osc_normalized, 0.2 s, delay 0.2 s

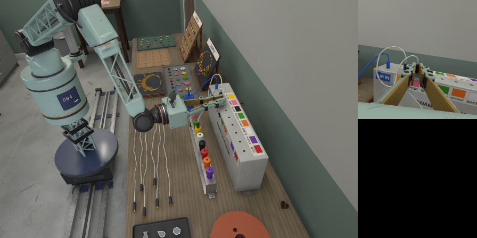R 1022 268 216, 55 84 -1, 84 -55 0, 11. Camera 1434 -450 844, -51 55 -66, 77 63 -7

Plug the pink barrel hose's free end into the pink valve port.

[0.001, 0.002, -0.037, -0.013, 0.003, 0.002, 0.99]
